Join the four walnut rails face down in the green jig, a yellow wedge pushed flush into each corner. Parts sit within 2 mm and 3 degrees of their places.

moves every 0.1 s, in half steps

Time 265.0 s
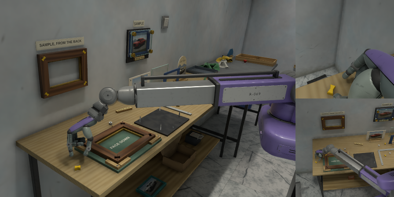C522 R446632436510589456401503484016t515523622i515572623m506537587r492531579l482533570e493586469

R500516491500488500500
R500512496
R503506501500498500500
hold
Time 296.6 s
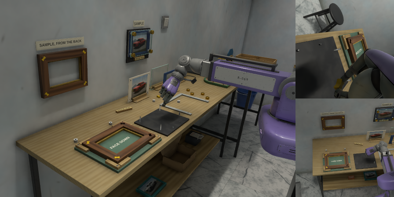C522 R529621537460591514475504403001t515532622i516562622m507532573r492529566l483531559e574573546

R467498392498476501500
R467500392498474501500
R465504393498474501500
R466506395498474501500
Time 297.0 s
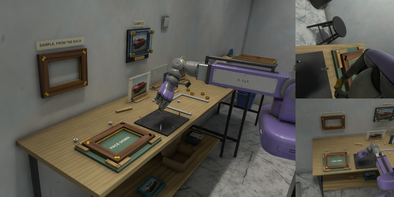C522 R521622515458591507492504400001t515532622i516562622m507532573r492529566l483531559e565573531

R466508395498476501500
R466512395498476501500
R467516401498478501500
R473520414498480501500
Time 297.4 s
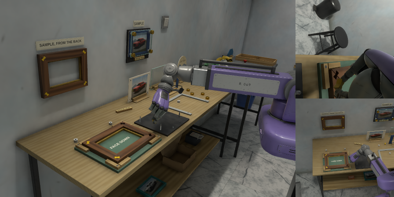C522 R515624494458591500508504400001t515532622i516562622m507532573r492529566l483531559e555575517

R480524435498484501500
R486528454498488501500
R490526474498492501500
R495520489
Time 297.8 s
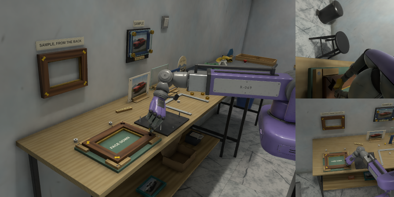C522 R512629485458591496515503401001t515532622i516562622m507532573r492529566l483531559e550580509

R499512498
R503506501
hold
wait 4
R502498504
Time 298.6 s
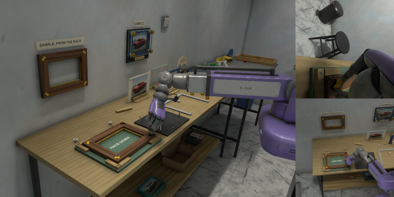C522 R512631485458591496516503401001t515532622i516562622m507532573r492529566l483531559e550582509

hold
hold
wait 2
R502500499
R501504497
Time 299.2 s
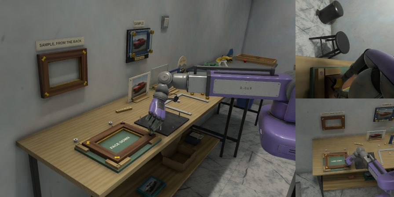C522 R512631485458591496516503401001t515532622i516562622m507532573r492529566l483531559e550582509

R499504498
R500504500
R501504502
R503504501
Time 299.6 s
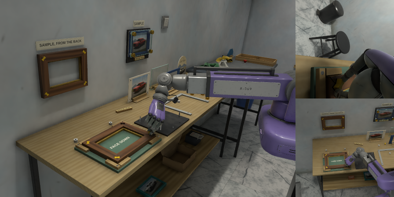C522 R511633485458591496516503401001t515532622i516562622m507532573r492529566l483531559e549583509

R503504501
R503504501
hold
R501502502
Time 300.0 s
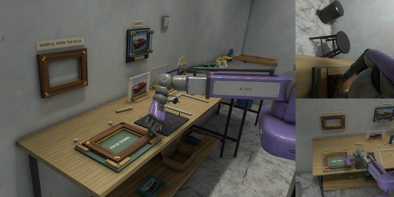C522 R511634485458591496516503401001t515532622i516562622m507532573r492529566l483531559e549584509

R501504502t502509498r499501498
R501498502
hold
hold
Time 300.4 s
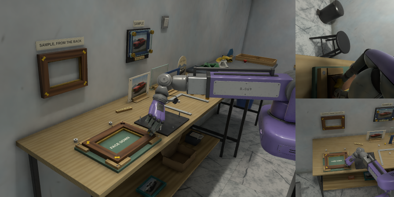C522 R511634485458591496516503401000t516532622i516562622m507532573r492529566l483531558e549583509

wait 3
Rt502508498
Rt501504499i500497500r500500499l500500501
Rt500499500i500501500r500500501l501500500
Rr499500500l501500500
Rt500499500r500500499l501500500
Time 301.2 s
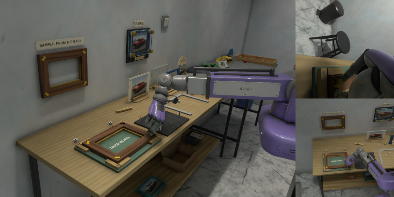C522 R511634485458591496516503401002t515531622i516564623m507532573r492529567l483531558e549583509

R503498501t500499500i500501500r500500499l500500501
R503496501t501498500i500502500l500500501
Rt500494500i499505501m500500502r500500501
Rt500492499i499508500m500502507r500500503l499501504
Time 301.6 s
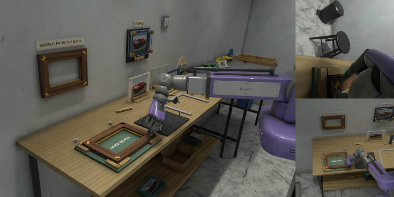C522 R512633485458591496516503401006t516528622i516566623m507532573r492529567l483531559e550583509

Rl500500508
Rt500497500m500501504r500500503l500500505
Ri500501500m500501503r499501503l500500506
Rm500501503r499501503l500500505
R503494497498500501500m500501503r499501503
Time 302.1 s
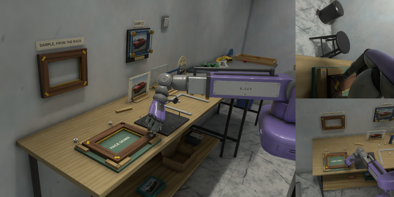C522 R511633485458591496516503401016t515522622i515572623m507534581r492530573l482531566e550583509

R505488487494500501500m500501503r500501503l500501502
R506488480490500498500m500501503r500501503l501501502
R508494474488500499500m500501503l501501502
R508502479490500498500
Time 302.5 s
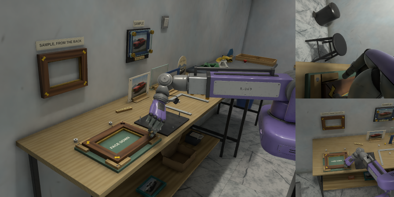C522 R512632481458590491516498401017t515522622i515572623m507536585r491531577l482532570e550583508

R506506489m500500502
R503508497497500499500
R502508499498500501500
R501506502
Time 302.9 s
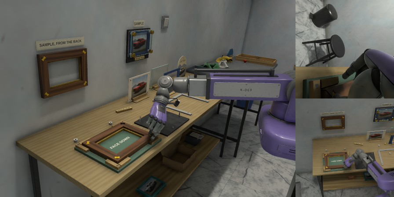C522 R513633479459590489516495401016t514523622i515572623m507536587r491531578l482532570e550585507

R501502502
R501496502
R500492500
R501490502
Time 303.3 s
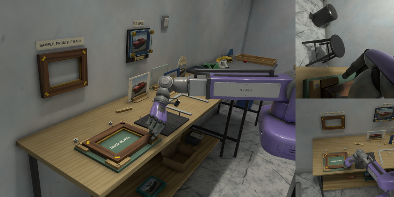C522 R513633479459590489516495401016t515523622i515572623m507536587r491531578l482532570e551585507

hold
hold
hold
R499486507500504500500
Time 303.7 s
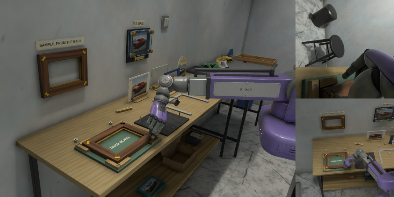C522 R513632479459590488516495401017t515523622i515572623m507536587r491531578l482532570e551584507

R498476516500508500500
R497474532500516500500
R494478546501524502500
R492482561501532502500
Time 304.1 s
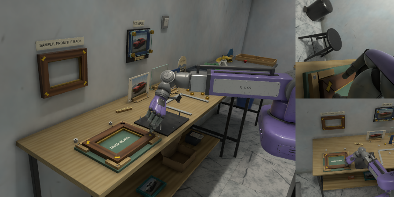C522 R512628485458590493506495400017t515523622i515572623m507536587r491531578l482532570e553581511

R492486571503538501500
R494490575503540501500
R494490575503540501500
R493492573501540502500
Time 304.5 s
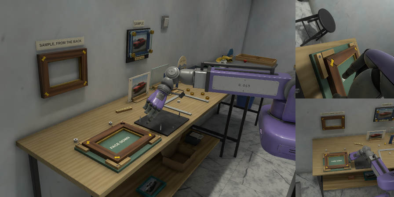C522 R510626502457590507475496403017t515523622i515572623m507536587r491531578l482532570e558579518

R493492573503542501500
R496494574503542501500
R496494574503542501500
R495496572503540501500
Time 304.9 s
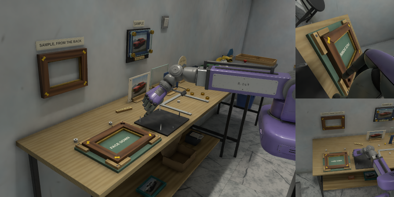C522 R509625517461590520448496414017t515523622i515572623m507536587r491531578l482532570e563578523

R497496571503540501500
R499496571502540499500
R499496572502542499500
R499498571504542498500
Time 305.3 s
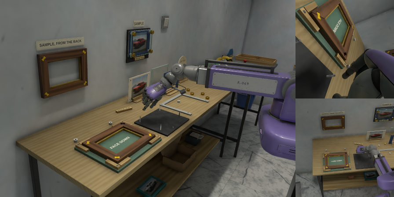C522 R508624532469590530426497432017t515523622i515572623m507536587r491531578l482532570e565577528

R501498572504542500500
R502498569504540500500
R502498569502540499500
R502498569502542499500
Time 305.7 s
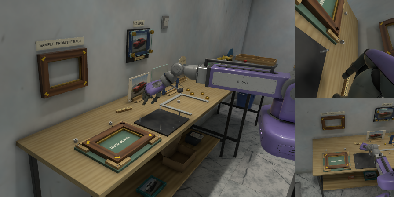C522 R509624545478590538412499452017t515523622i515572623m507536587r491531578l482532570e566577531

R503500571502542499500
R504500568504540498500
R505500570504540498500
R507500569502542499500
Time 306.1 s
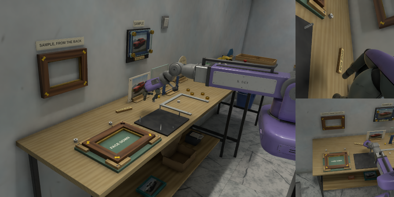C522 R510624559490589544402500479017t515523622i515572623m507536587r491531578l482532570e564577535

R509500568502542499500
R508500567504542498500
R509502568503542497500
R510502568501540497500
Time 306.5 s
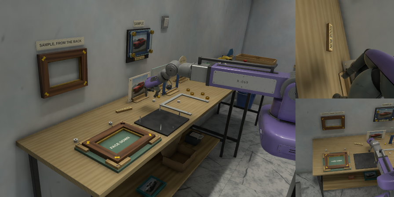C522 R512625575506589545401501512017t515523622i515572623m507536587r491531578l482532570e560577540

R510502568501540497500
R512502567502542499500
R512504567501542497500
R515504568501542497500
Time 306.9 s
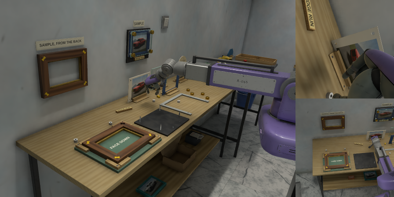C522 R515625587518589542407501536017t515523622i515572623m507536587r491531578l482532570e555578546

R517506567503540497500
R519506566503540497500
R519508566501542497500
R519508566501542497500
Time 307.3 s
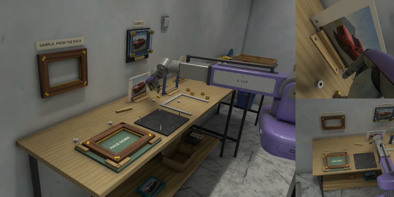C522 R519627602531589534423503564017t515523622i515572623m507536587r491531578l482532570e549579555

R519512566501540497500
R517514558501536497500
R517516547499530498500
R514520536499522498500
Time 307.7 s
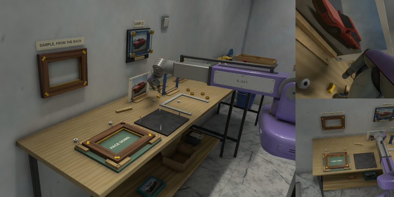C522 R522630612539588526439504579017t515523622i515572623m507536587r491531578l482532570e543581565

R511524526502516499500
R506524513502510499500
R502518505
R501508502
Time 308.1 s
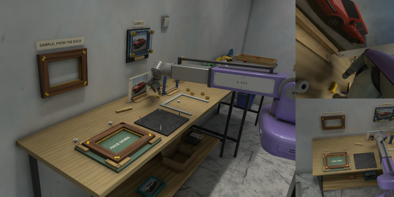C522 R524635615542588523446504584017t515523622i515572623m507536587r491531578l482532570e541586568

R502502499
hold
hold
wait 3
R501498497
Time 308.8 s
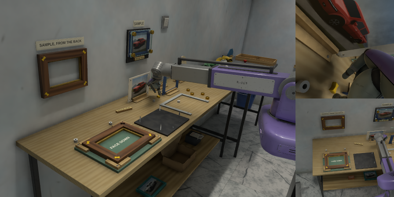C522 R524635615542588523446504584017t515523622i515572623m507536587r491531578l482532570e541586568

hold
hold
hold
R503500503
R506502504
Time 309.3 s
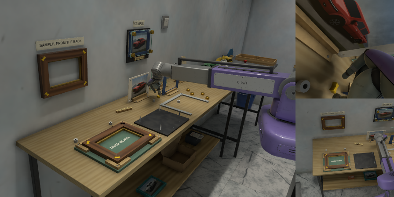C522 R524635615542588523446504584017t515523622i515572623m507536587r491531578l482532570e541586568

R508504508
R510506507
R510506507
R509506505
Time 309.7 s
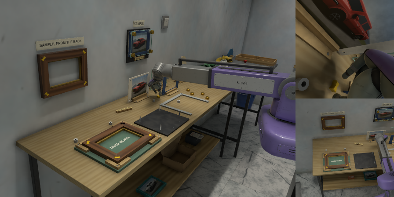C522 R525637616542588523446504584017t515523622i515572623m507536587r491531578l482532570e543587569

R507506506
R507506506
R507506506
R505506502
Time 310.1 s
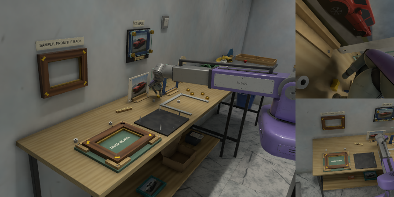C522 R526638618542588523446504584017t515523622i515572623m507536587r491531578l482532570e544589570

R503506501
R503508501
R503510501498500501500
R502510499
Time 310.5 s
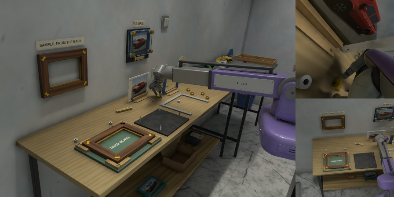C522 R526640618541588523446504584017t515523622i515572623m507536587r491531578l482532570e544590570

R500508500
R500506500
R502504499
R502504499
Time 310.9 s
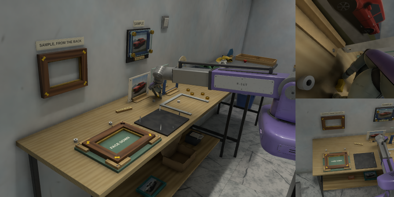C522 R526642618541588523446504584017t515523622i515572623m507536587r491531578l482532570e544591570

R502506499
R502498499
hold
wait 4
R503496501t500503500i500494500
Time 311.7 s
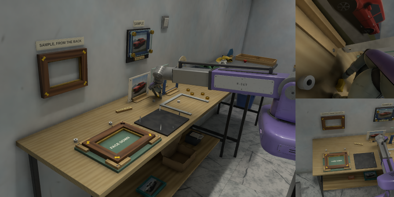C522 R526642618541588523446504584017t515523622i515572623m507536587r491531578l482532570e544591570

R503494501t500506500i501492500
Rt500509500i501493500
R500496500t500505500i501495500
Rt499505500i500495499
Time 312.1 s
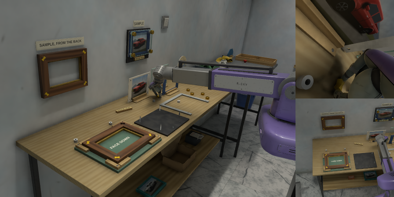C522 R526641618541588523446504584005t515530622i516564623m507536587r491531578l482532570e544591570

Rt500502500i500499500
R502498499t500505498i500496499m500500499r500500499
Rt501508497i501493499m500498496r500499496l501499497
Rl502499496
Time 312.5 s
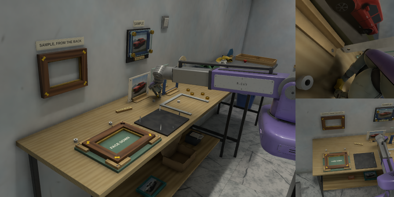C522 R526641618541588523446504584003t515532622i516563622m507535586r492531577l482532569e544591570

R502492499t501506498i501493499m500498496r500499496
R502484499i501492498m500498496r500499496l502499496
R501472497t501507498m500498496r500499496l501499496
R499456494m500499496r500499496
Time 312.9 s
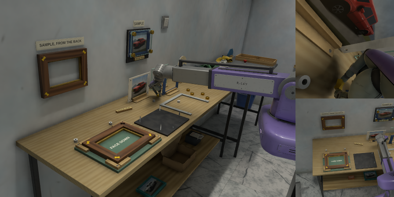C522 R526638617541588522446504584001t515531622i516562622m507533580r492530572l483530564e544589570

R493446479500494500500i501494499m500499496r500499496l501500498
R484442455500486500500m500499496r500499496l501501498
R474446431500480500500
R466456410500476500500i501493498m500500497r500500496l500501499
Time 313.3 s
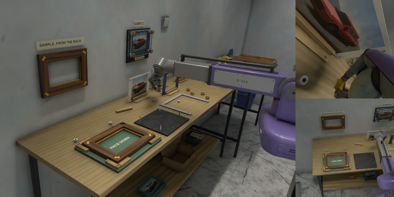C522 R523628609539588526439504579000t515531622i516562622m507532576r492529569l484530560e544579563

R462468401500472500500
R462478399500472500500
R461484397500472500500i501493499m500501498r500500497l501500500
R461488397500472500500
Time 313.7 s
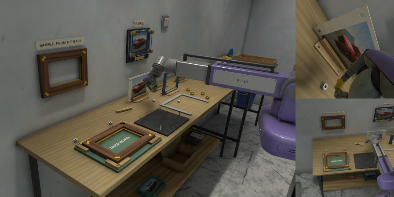C522 R516623592535588533426504568001t515531622i516562622m507532574r492529567l483531559e543575546

R460490395498470501500
R459492398498470501500
R462494399498470501500
R462496399498470501500
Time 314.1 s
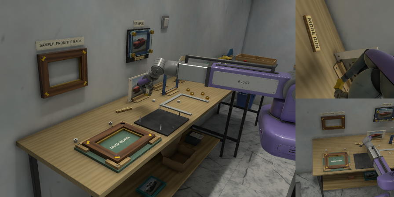C522 R506621569526588540413504549001t515531622i516562622m507533572r492529566l483531559e542574529

R461496397498472501500
R461498397498472501500
R461500397500470500500
R462502399498470501500
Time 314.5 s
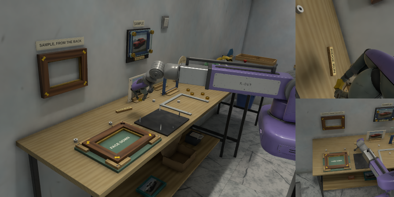C522 R497621548518588545405504530001t515531622i516562622m507533572r492529566l483531559e540574515

R462504399498470501500
R459506398498470501500
R461510397498470501500
R462512399498472501500
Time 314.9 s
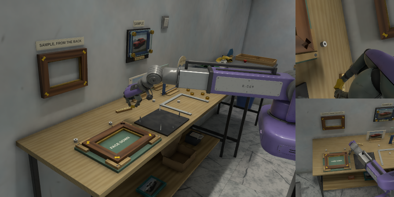C522 R488622527508588547401504509001t515531622i516562622m507533572r492529566l483531559e537575501

R466514408498474501500
R469518422498476501500
R475522439498480501500
R483526457498486501500
